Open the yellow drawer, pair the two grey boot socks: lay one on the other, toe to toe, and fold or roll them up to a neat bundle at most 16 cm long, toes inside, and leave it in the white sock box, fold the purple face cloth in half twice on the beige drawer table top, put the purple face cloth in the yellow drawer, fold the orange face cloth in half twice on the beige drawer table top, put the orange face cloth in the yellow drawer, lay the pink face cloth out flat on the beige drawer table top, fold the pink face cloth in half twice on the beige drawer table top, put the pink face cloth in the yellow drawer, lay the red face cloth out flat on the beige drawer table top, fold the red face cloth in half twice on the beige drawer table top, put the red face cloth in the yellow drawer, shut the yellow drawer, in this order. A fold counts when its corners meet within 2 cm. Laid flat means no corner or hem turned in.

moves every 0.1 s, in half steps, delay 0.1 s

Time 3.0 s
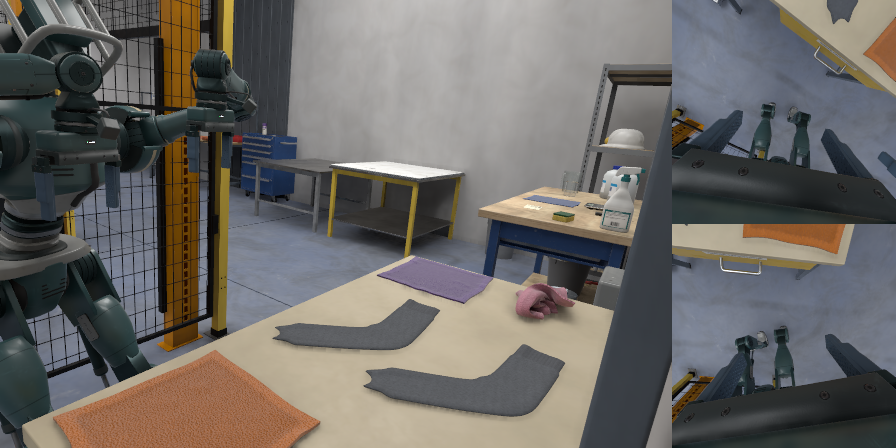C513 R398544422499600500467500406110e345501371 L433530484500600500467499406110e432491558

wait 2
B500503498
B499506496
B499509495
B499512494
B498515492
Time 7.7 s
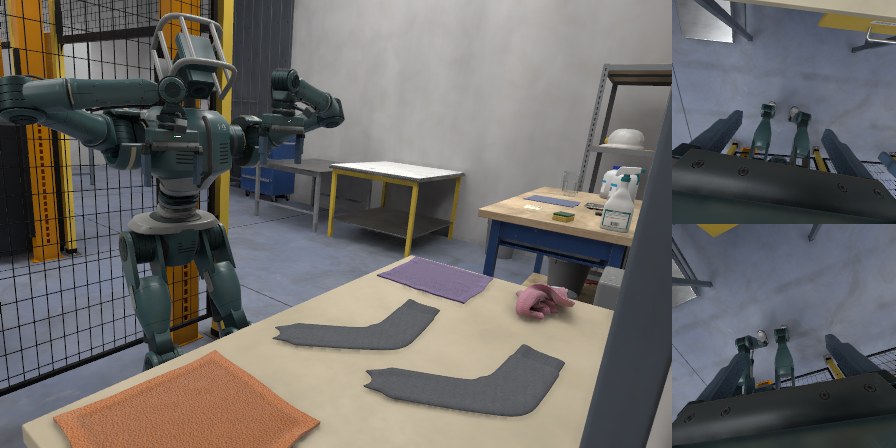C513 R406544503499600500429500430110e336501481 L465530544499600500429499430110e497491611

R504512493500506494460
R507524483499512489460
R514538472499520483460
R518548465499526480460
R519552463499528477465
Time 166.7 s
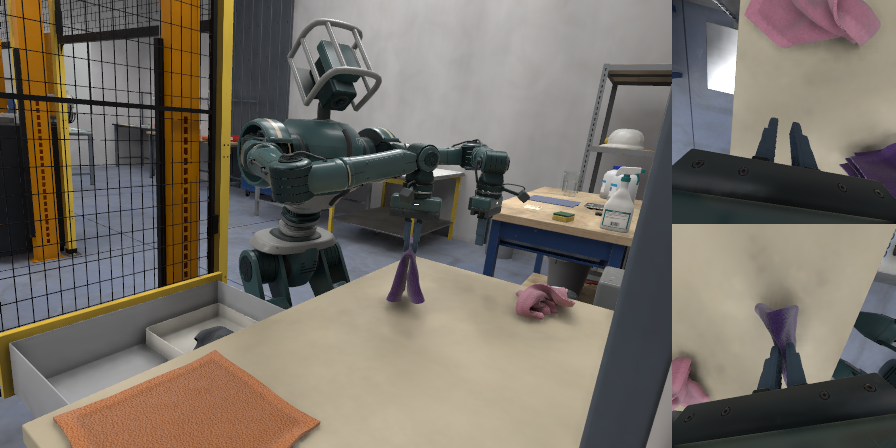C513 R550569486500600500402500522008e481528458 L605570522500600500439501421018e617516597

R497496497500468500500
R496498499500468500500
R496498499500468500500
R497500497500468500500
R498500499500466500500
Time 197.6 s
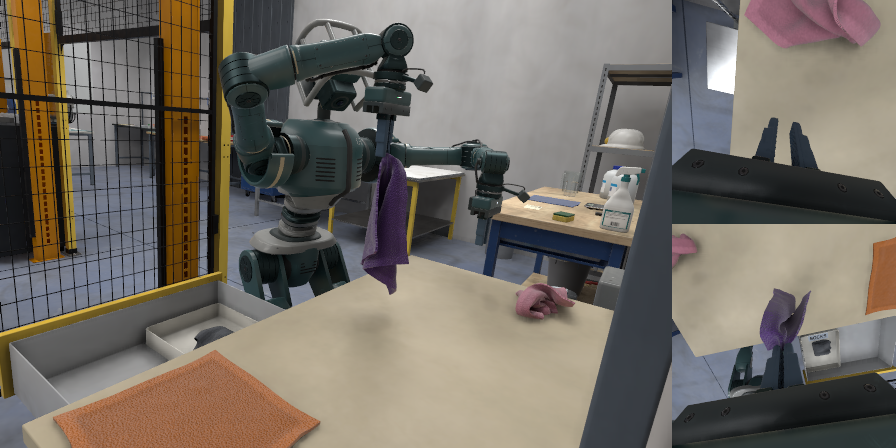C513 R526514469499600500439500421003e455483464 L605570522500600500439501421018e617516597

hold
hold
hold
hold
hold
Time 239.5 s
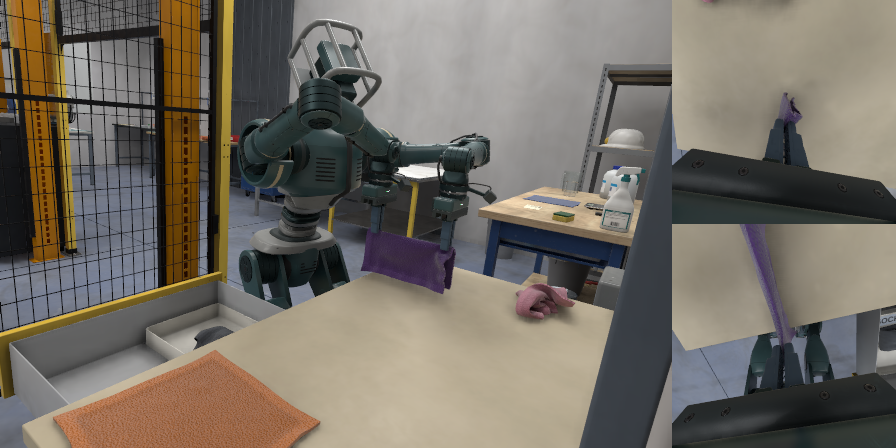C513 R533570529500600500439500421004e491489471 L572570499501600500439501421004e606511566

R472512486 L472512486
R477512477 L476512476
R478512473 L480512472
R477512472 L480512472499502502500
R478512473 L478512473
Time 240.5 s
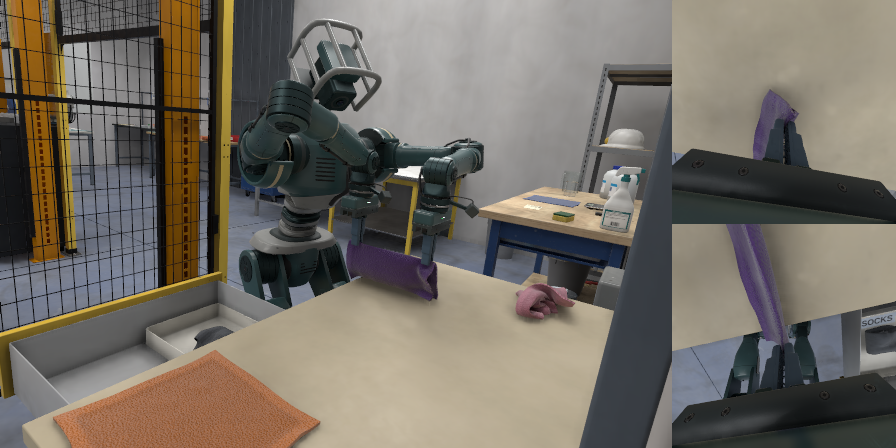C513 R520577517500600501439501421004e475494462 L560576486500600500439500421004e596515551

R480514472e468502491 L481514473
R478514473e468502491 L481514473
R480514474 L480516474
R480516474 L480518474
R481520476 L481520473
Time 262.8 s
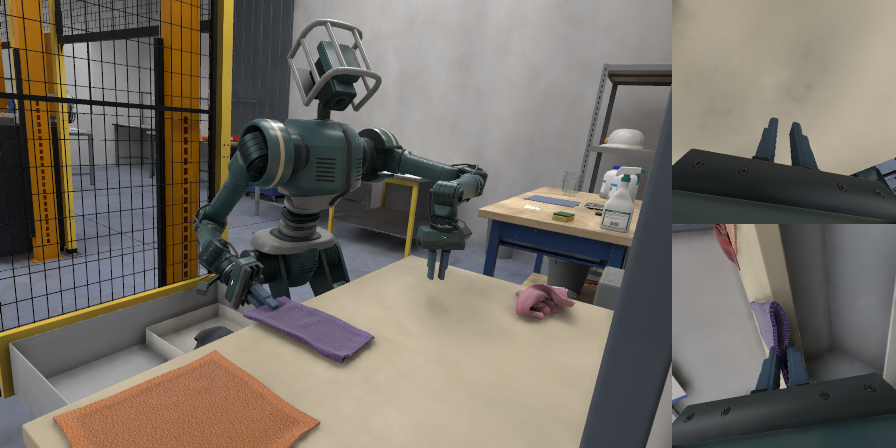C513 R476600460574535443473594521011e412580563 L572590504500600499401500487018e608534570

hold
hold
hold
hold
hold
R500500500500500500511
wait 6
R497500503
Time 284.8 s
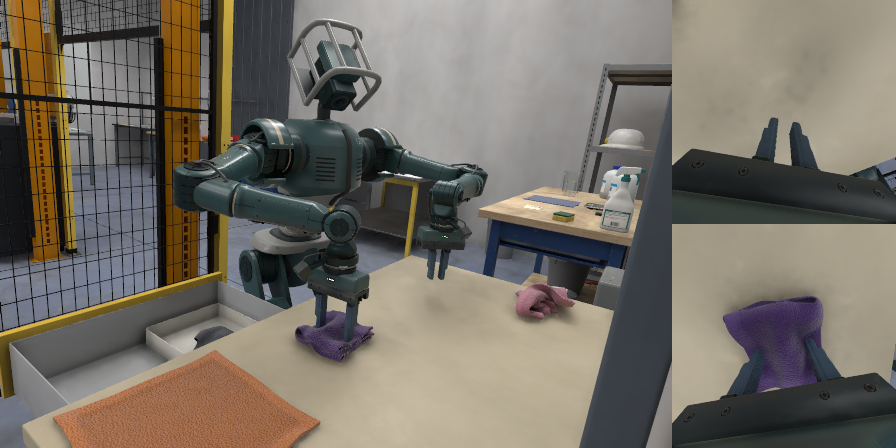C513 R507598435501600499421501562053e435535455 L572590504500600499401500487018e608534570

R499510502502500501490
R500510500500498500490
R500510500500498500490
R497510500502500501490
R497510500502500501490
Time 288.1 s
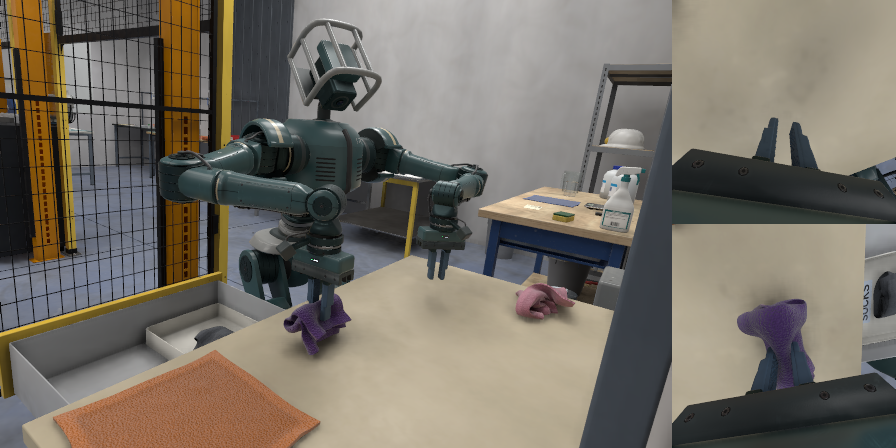C513 R497588434500600500421500561018e426530458 L572590504500600499401500487018e608534570

R430488486
R428494488
R427500489
R426502491
R427504492
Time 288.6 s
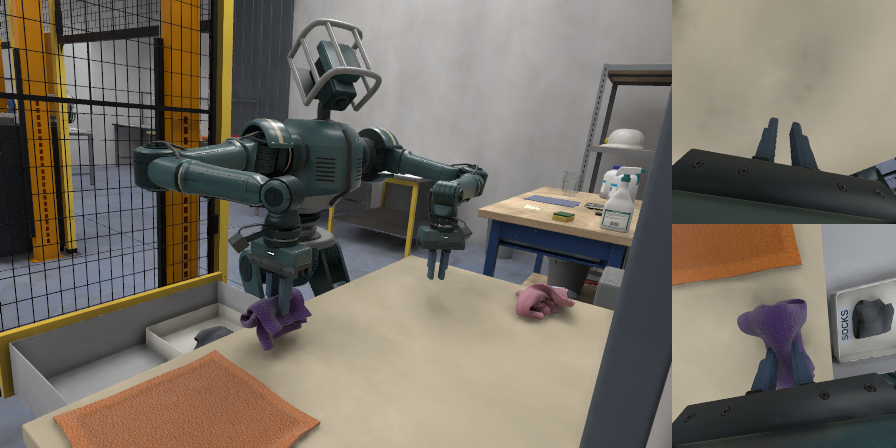C513 R478586430500600500421500561018e411527464 L572590504500600499401500487018e608534570

R429506490
R427506489
R426504491500500503500
R426504491
R426504491
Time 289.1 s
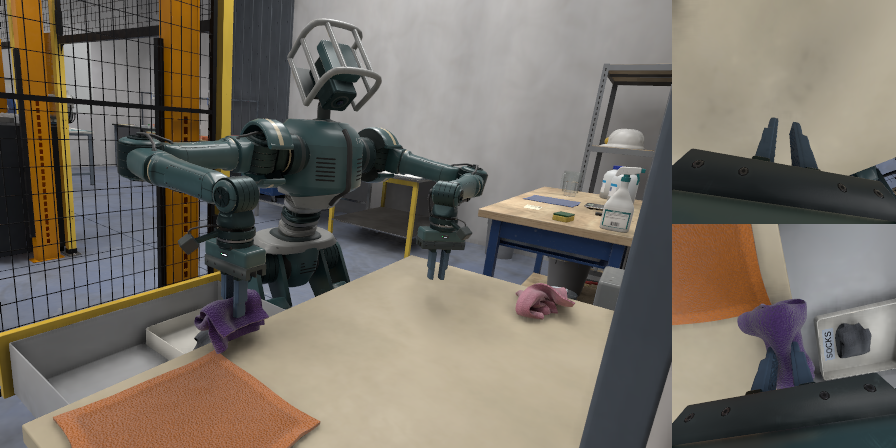C513 R456587427499600500421499561018e398523475 L572590504500600499401500487018e608534570

R427506492
R429508493
R429514499
R429518504
R428520506
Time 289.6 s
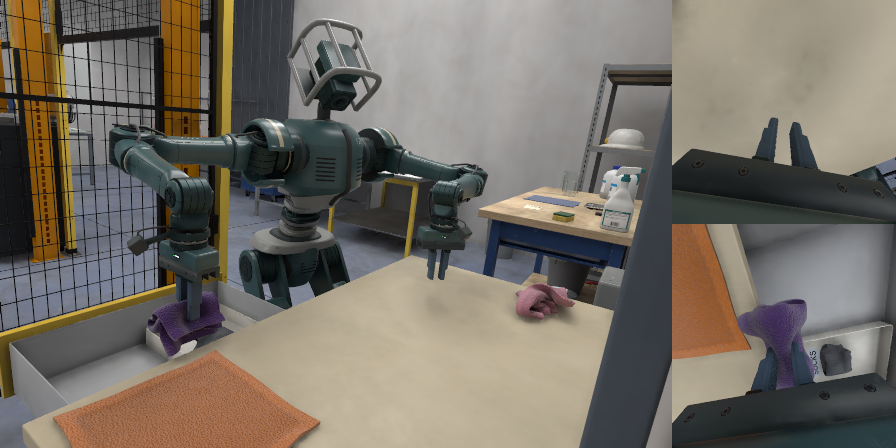C513 R439589426499600500421499561018e392520482 L572590504500600499401500487018e608534570

R429520504e478492531
R429522504e479494532
R429520504e482492529
R428520506e485492526
R429520504
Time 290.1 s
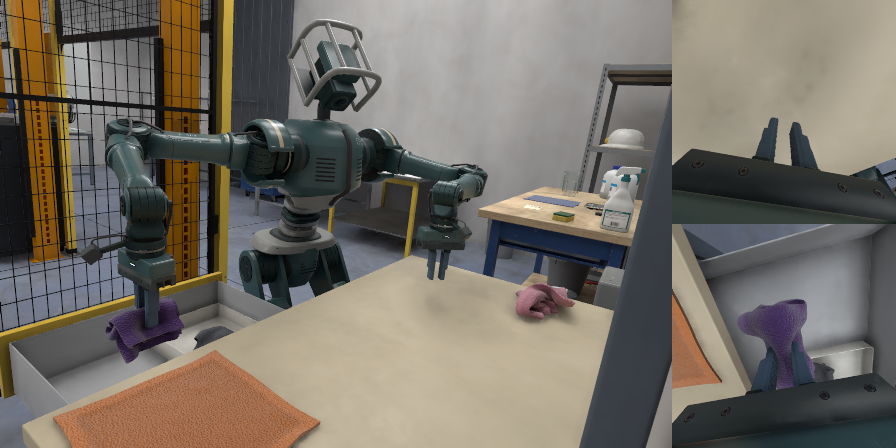C513 R418595427499600500421499561018e385517492 L572590504500600499401500487018e608534570

R431524506
R434526508
R440534514
R445542520
R448546523
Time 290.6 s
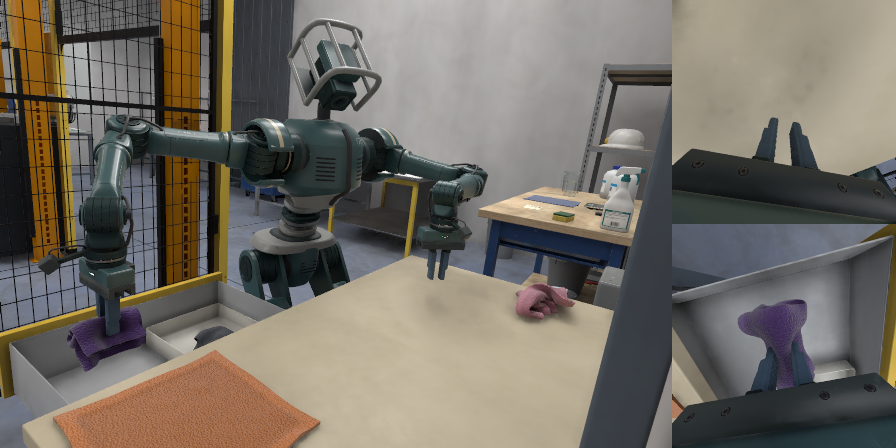C513 R402602429499600500421499561018e383516495 L572590504500600499401500487018e608534570

R448548523
R449548522
R452546521
R460538518
R472526513
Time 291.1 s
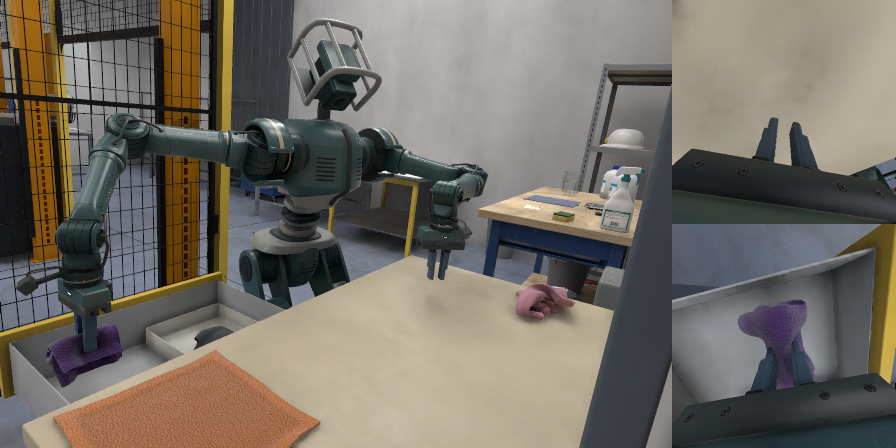C513 R388614435499600501421499561018e383516496 L572590504500600499401500487018e608534570

R486512507
R496504502
hold
hold
hold
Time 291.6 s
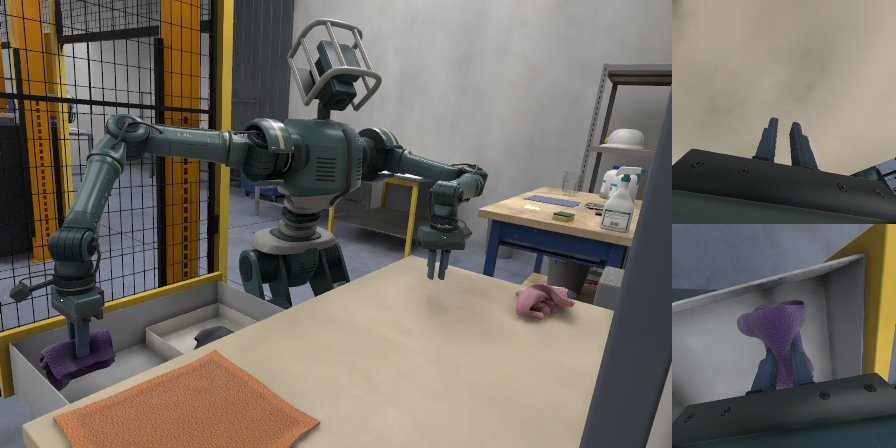C513 R384618437499600500421499561018e383516496 L572590504500600499401500487018e608534570

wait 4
R501504498
R504510495
R507516492
R506518490
R505520491
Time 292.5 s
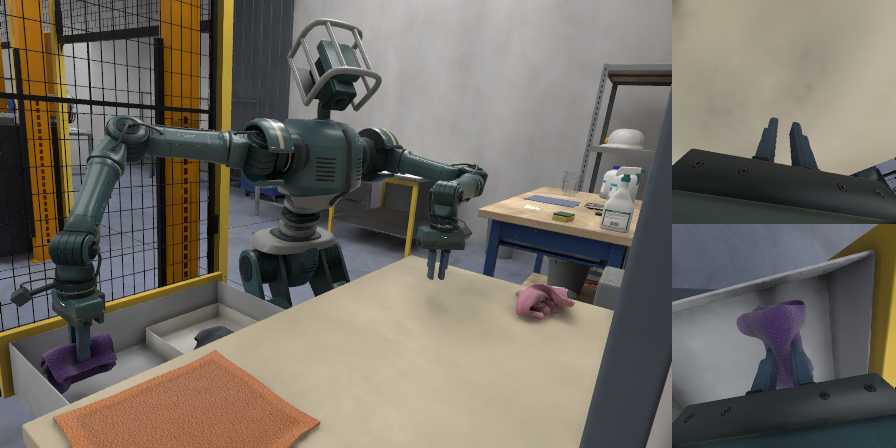C513 R385620436499600501421499561018e384517494 L572590504500600499401500487018e608534570

R506522490498498499500
R505522491
R507522492
R505522494
R504524495
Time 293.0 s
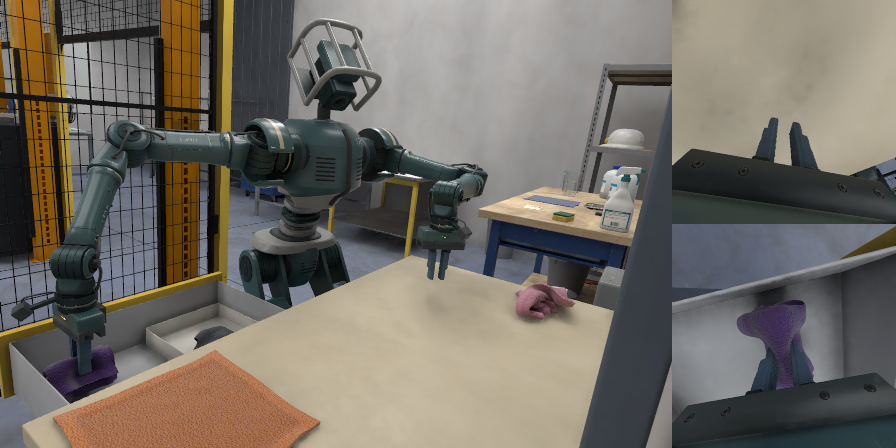C513 R386626434500600500420500560018e386520489 L572590504500600499401500487018e608534570

R500524497
R498524499
R495520503
R488516508
R484516512
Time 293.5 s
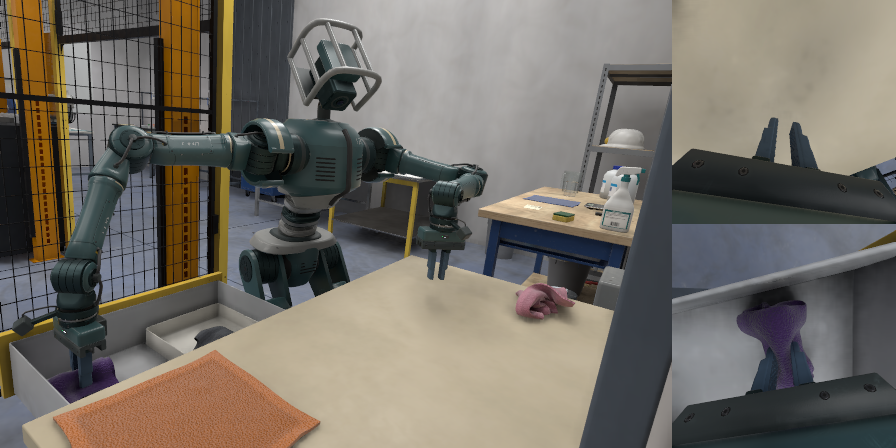C513 R386632433500600500420500560018e389522485 L572590504500600499401500487018e608534570

R484516512
R488514508
R492510506
hold
hold
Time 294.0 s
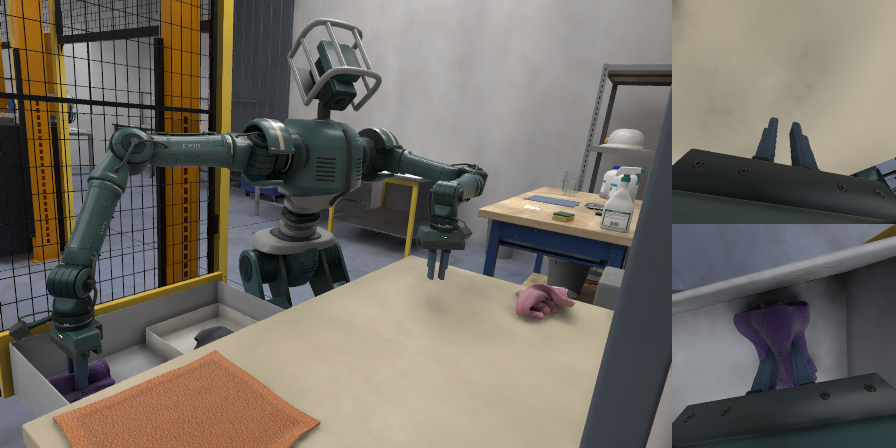C513 R383636436500600500420500560018e390523484 L572590504500600499401500487018e608534570

hold
hold
R500504500
hold
hold
hold
R500504500
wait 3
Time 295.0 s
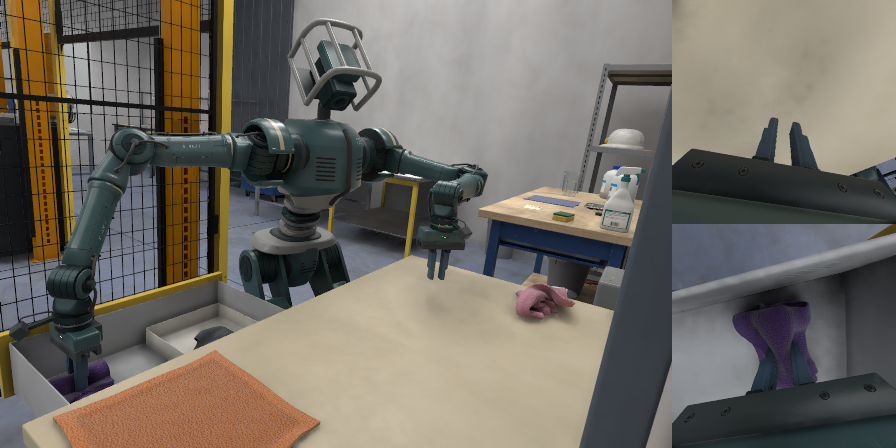C513 R383636436500600500420500560018e390523484 L572590504500600499401500487018e608534570

R500504500
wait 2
R500504500501500498540
R500504500501500498540
R500504500500500500540
R500504500500500500540
R500504500500500500535
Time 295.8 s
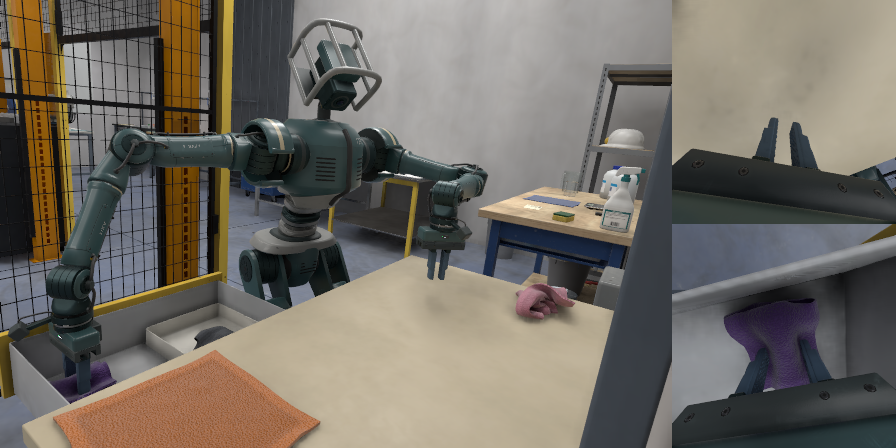C513 R382636436500600500420500560048e390523483 L572590504500600499401500487018e608534570

hold
hold
R503502500
hold
hold
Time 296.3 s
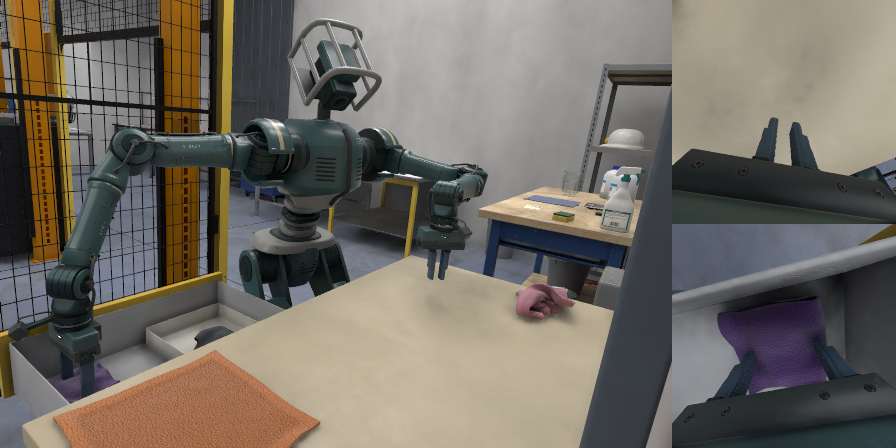C513 R382636436500600500420500560078e390523484 L572590504500600499401500487018e608534570

hold
R501504498
hold
hold
R503504500
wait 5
R503506500
hold
R501504498
hold
hold
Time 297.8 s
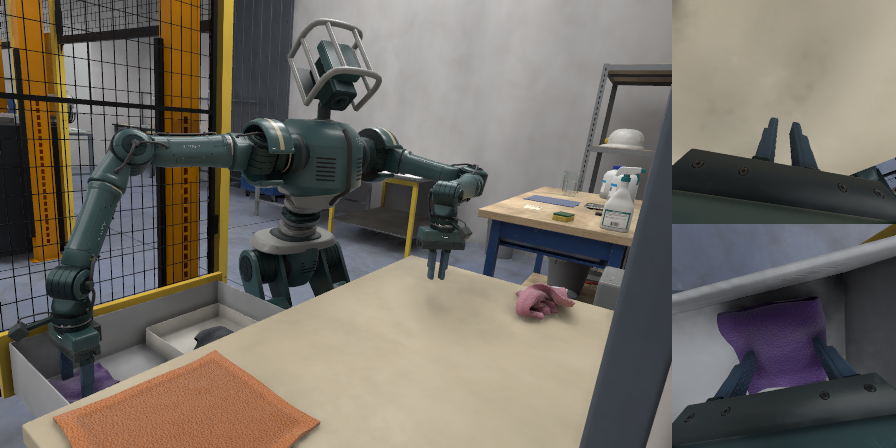C513 R382636436500600500420500560078e391524483 L572590504500600499401500487018e608534570

hold
R503494500
R504486498
R504478498500502500500
R506468500
R507462501
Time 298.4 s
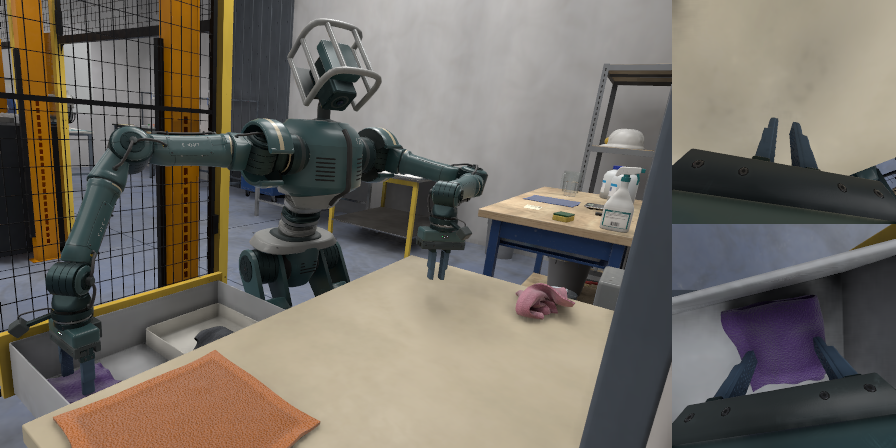C513 R383633436500600500421500561079e388521487 L572591504500600499401500487018e608534570

R508462499
R508464499
R510466501
R507472501
R506480500
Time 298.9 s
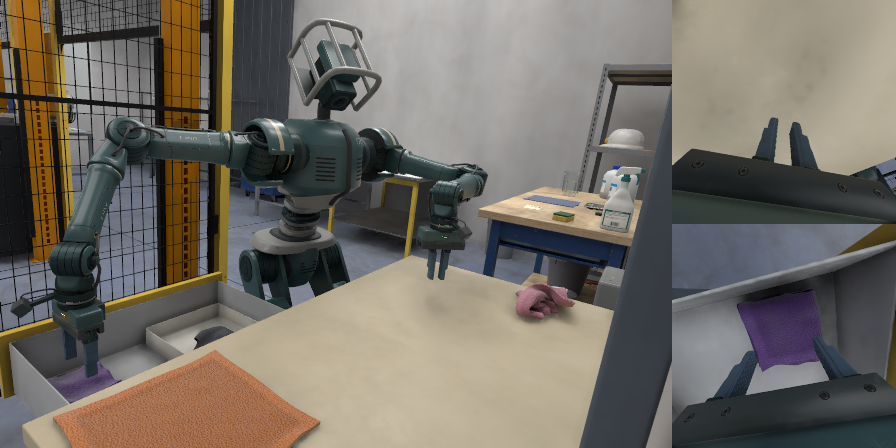C513 R385624436500600500421500561079e385518491 L572590504500600499401500487018e608534570

R503490500
hold
hold
R508484497502500501520 L507498498500496500517
R519466493 L517494496500488500500
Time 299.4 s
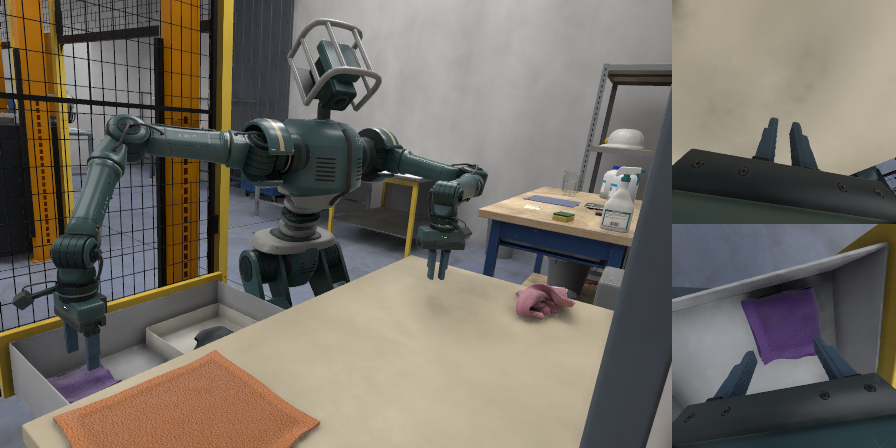C513 R386621436500600500421500561079e385517493 L572590504500600499401500487018e608534570

R531446490 L527490494500480500500
R539434483e491492519 L531488492503476500500
R548434476 L529488494503478500500
R556444470 L525490493500480500500
R563454465500500500500 L524492494500482500500
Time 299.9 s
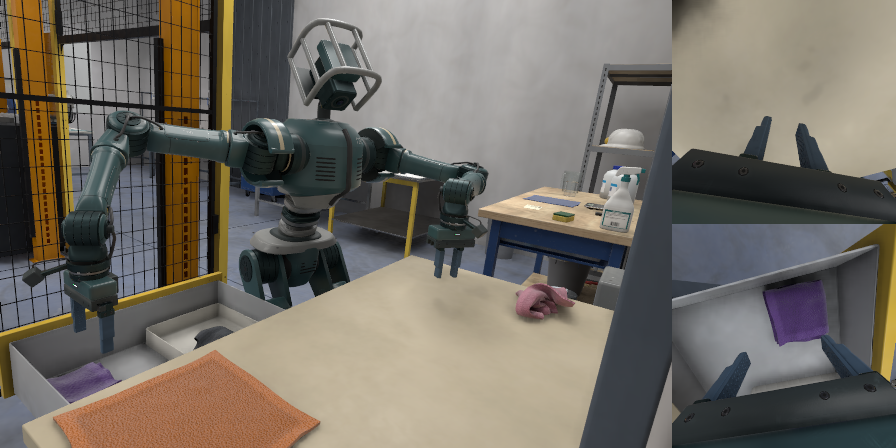C513 R396605431500600500421499561099e384514495 L579588502500600501405500469035e609532571

R566456462 L522494496500482500500
R568458462 L522494496500482500500
R567458463 L522494496500482500500
R567462460 L521494497500484500500
R568468459 L520494496498484499500
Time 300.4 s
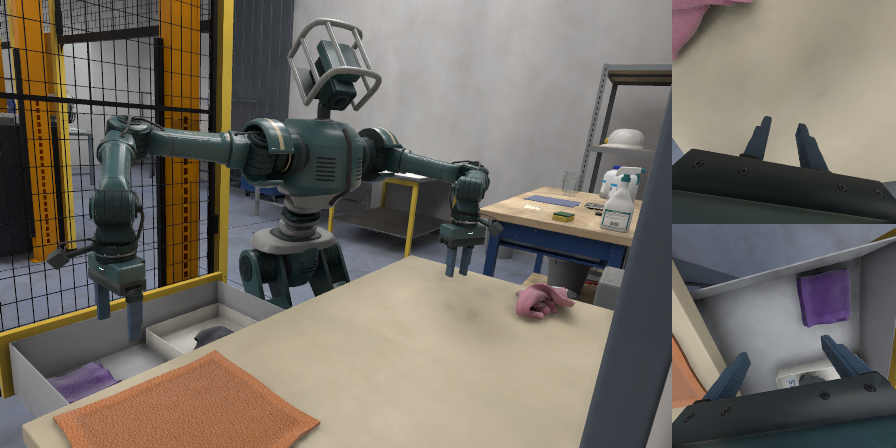C513 R414594421499600500421499561099e388518487 L585586501500600501412500453035e610531572

R571482456500502500500 L518494495498484499500
R572494452500504500500 L515496495500486500500
R572500449 L514498496500488500500
R573500450498502499500 L514498496500488500500
R573500450498504499500 L517498496500486500500
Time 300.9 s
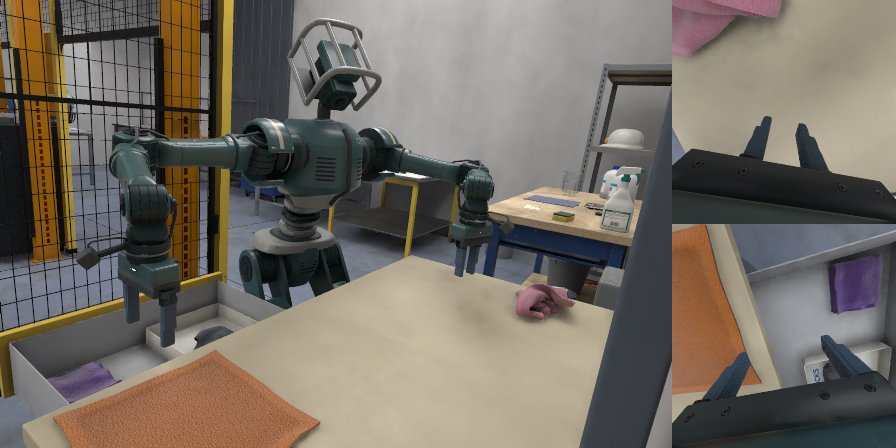C513 R433590409500600501422499563099e400525473 L590585500500600500419500442035e610531572

R573500450 L517498496500486500500
R573500450500502500500 L514498496500486500500
R572502452500504500500e575512454 L514498496500486500500
R571506450 L515498495500486500500
R571510450 L517500496500484500500
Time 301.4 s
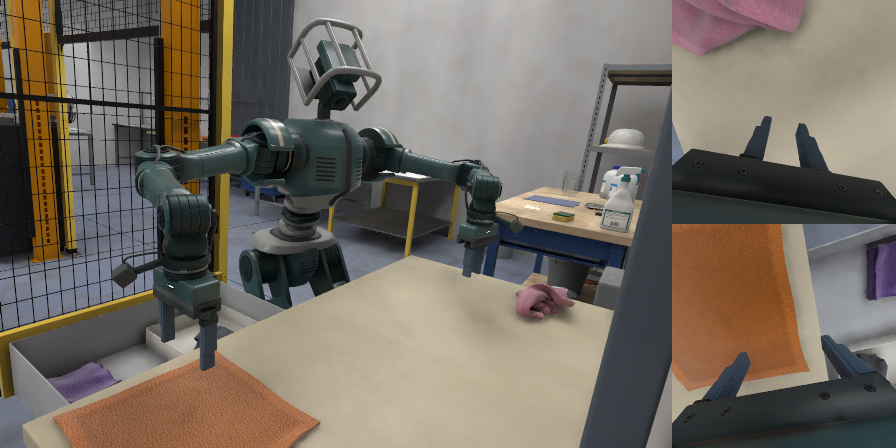C513 R451591397500600501424499565099e415530462 L593584499500600500426500433035e610530572

R569522452 L520500496500480500500
R562530454 L520500496500478500500
R545534467 L515500498500484500500
R524534481 L511500499
R507522492
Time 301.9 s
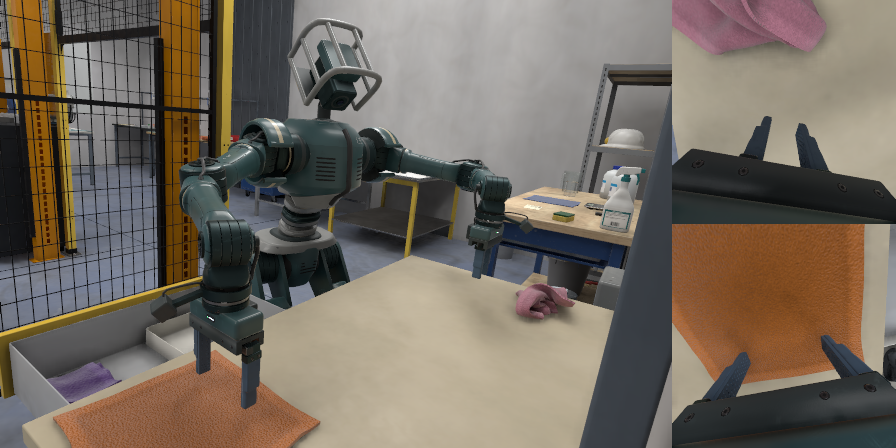C513 R468597385500600501424500565099e443534454 L598584497499600501438500421035e610530572

hold
hold
hold
hold
R500502500
R500504500
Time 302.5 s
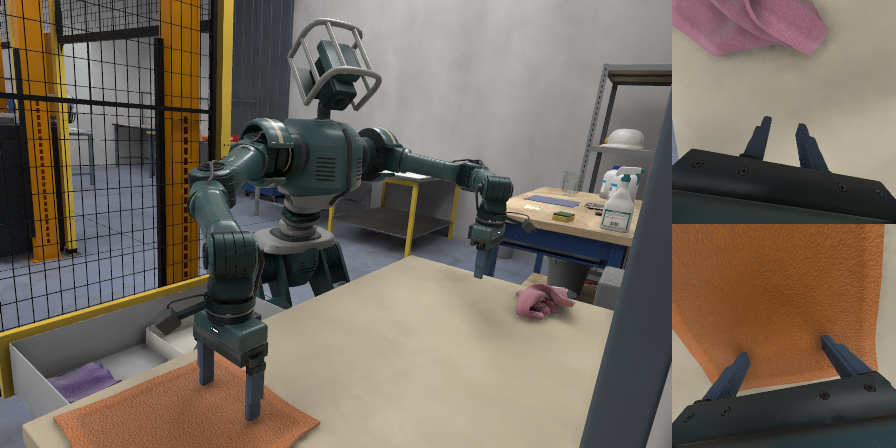C513 R468599384500600500424500565099e443534454 L599584497500600500438500421035e610530572

R500506500
R500506500
R500504500
R500504500
hold
R500504500
hold
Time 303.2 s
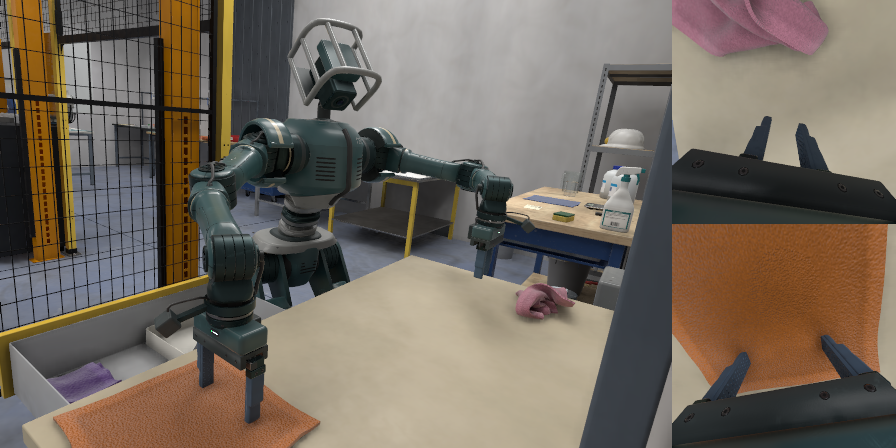C513 R468600384500600500424500565099e444535454 L599584498500600500438500421035e610530572

hold
R505504507
R515504519
R528504538
R537504554
R544504565
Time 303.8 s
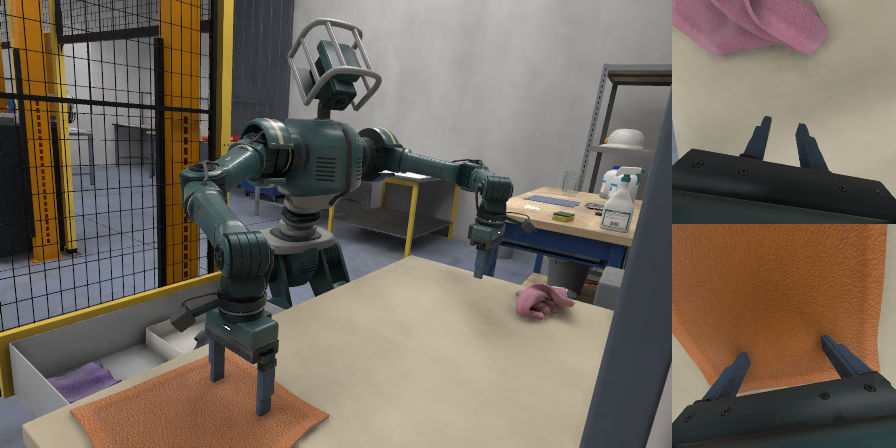C513 R474600391500600500424500565099e436535455 L599584498499600500438500421035e610530572

R547504568
R548504569
R548504569
R547504568
R547504568501498498500
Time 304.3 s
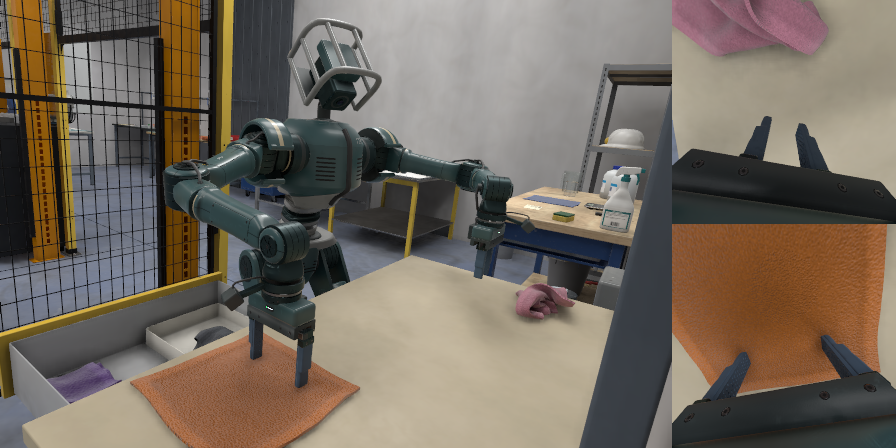C513 R486600409500600500424500565099e430535457 L599584498499600500438500421035e610530572

R547504568
R548504569
R548506569
R548506569
R547504568502498501500
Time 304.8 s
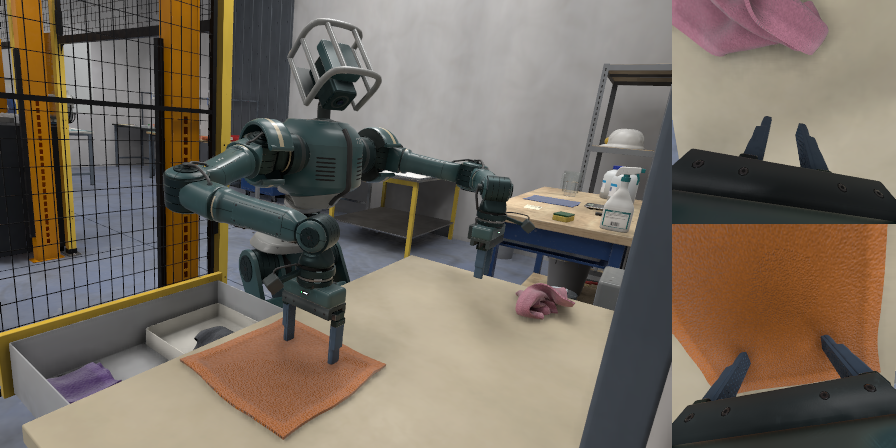C513 R497600425500600500424500565099e430536457 L599584498500600500438500421035e610530572

R548504569
R548504569
R548504569
R547504568
R548504569501498498500
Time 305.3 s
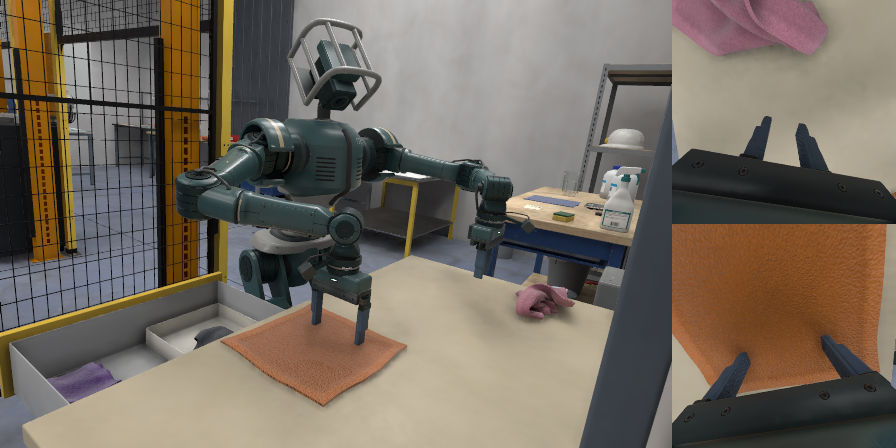C513 R510600442499600500423499564099e436538456 L599584498500600500438500421035e610530572

R548504569
R547504568
R547504568
R547504571
R547504571
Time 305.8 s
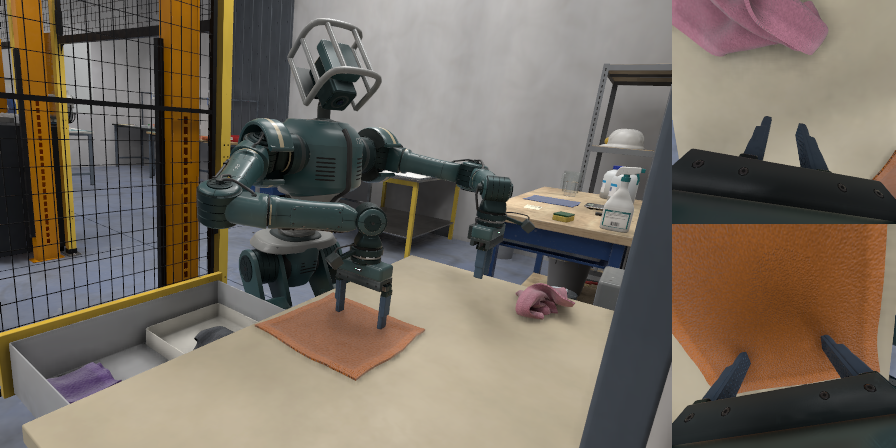C513 R522600460500600500423500563099e446542455 L599584498500600500438500421035e610530572

R548504569500498500500
R547504568
R547504568
R547504568
R547504568
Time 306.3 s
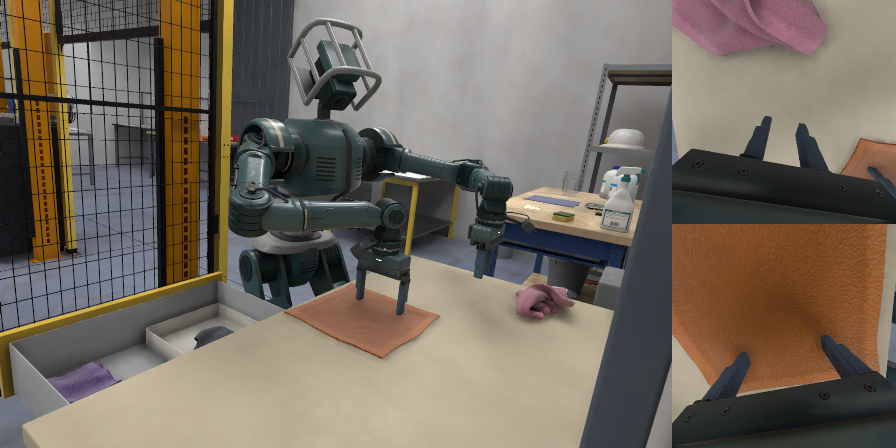C513 R535600478499600500422500563099e462545456 L599584498500600500438500421035e610530572

R548504569 L500500500500498500500
R548504569501498498500
R547504568
R547504568
R548504569
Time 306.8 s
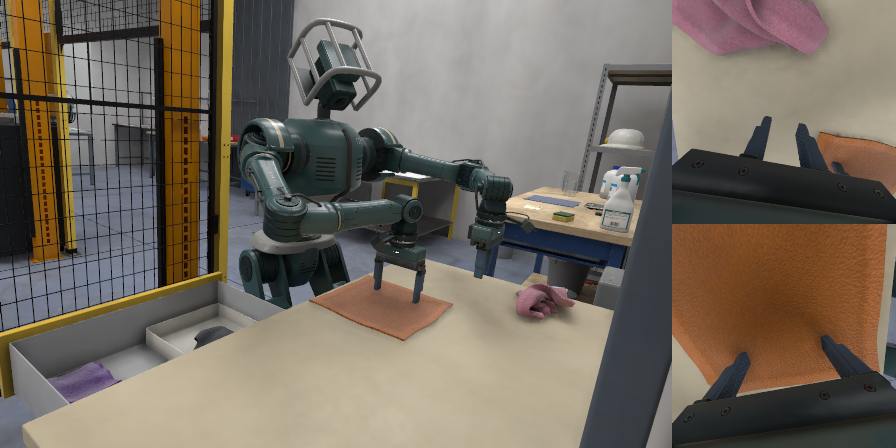C513 R547600495500600500422500562099e478548462 L599584498500600500439500421035e610530572

R548504569
R547504568500498500500
R547504568
R543504560
R533504548
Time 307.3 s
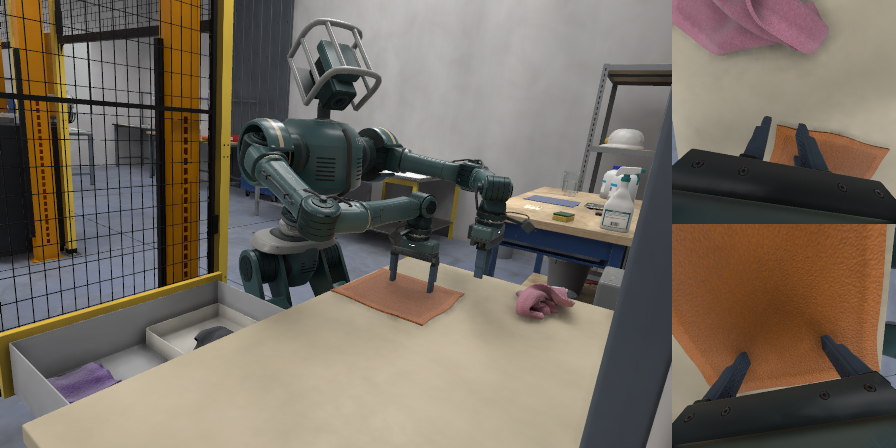C513 R560600513499600500421499561099e496549471 L599584498500600500439500421035e610530572

R522504530
R509504514
hold
hold
R497486500
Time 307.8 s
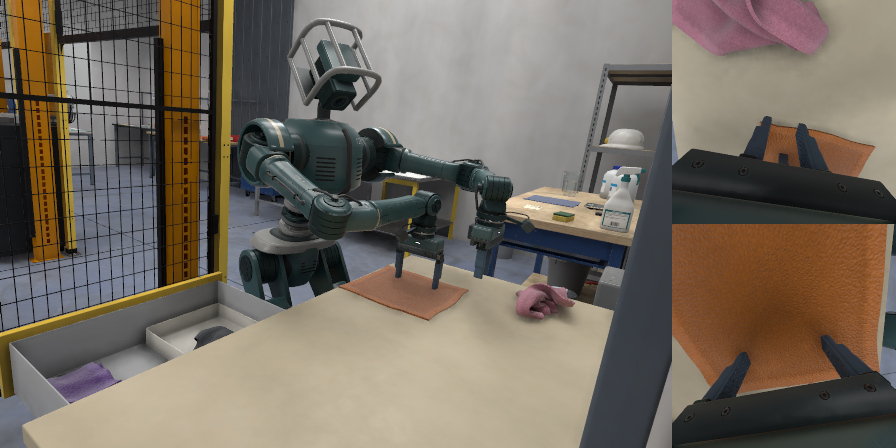C513 R564600518500600500421500561099e502549476 L599584498500600500439500421035e610530572

R496474502501498498500
R497478500
hold
hold
hold
R494498500500492500460 L498500499
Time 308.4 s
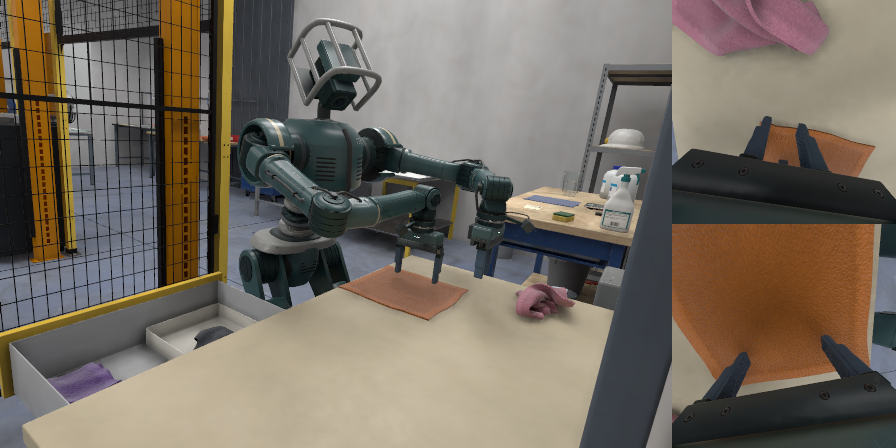C513 R563596518500600501420500561099e501547475 L599584498500600500439500421035e610530572

R489494501498484499460 L497502497
R483490501498474499460 L493502496
R479486503500466500460 L490502496
R476484503499462502460 L488502495498500499500
R476484503499462502500 L490502494
